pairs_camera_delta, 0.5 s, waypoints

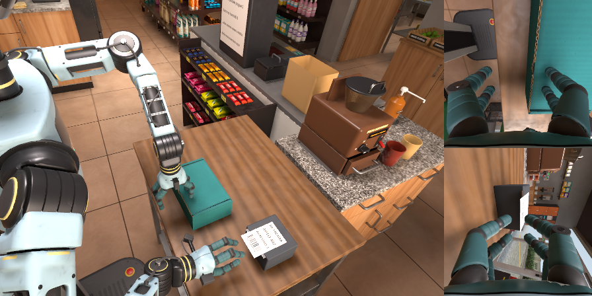R 36 295 740, 85 -5 52, 29 -78 -55, 19, tips 19 -18 131, 19 18 131, -19 18 131, -19 -18 131. L -157 159 864, -4 74 67, 88 -29 38, 83, tips 19 50 131, 19 -49 131, -19 -49 131, -19 51 131. Base. Camera 792, 6 -74 -66

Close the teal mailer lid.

R: position x=+35 y=-8 z=+22 rotation rx=+0.0 ry=+0.0 rz=+0.0 grip=-10 thumb thumb_x=+0 thumb_y=+5 thumb_z=+0 index index_x=+0 index_y=-5 index_z=+0 middle middle_x=+0 middle_y=-6 middle_z=+0 ring ring_x=+0 ring_y=+5 ring_z=+0 | L: position x=+40 y=-45 z=-8 rotation rx=+1.5 ry=+1.8 rz=-1.9 grip=-2 thumb thumb_x=+0 thumb_y=-2 thumb_z=+1 index index_x=+0 index_y=+0 index_z=+0 middle middle_x=+0 middle_y=+0 middle_z=+0 ring ring_x=+0 ring_y=-2 ring_z=+0 | base forward=+0 left=+0 turn_left=+0.0
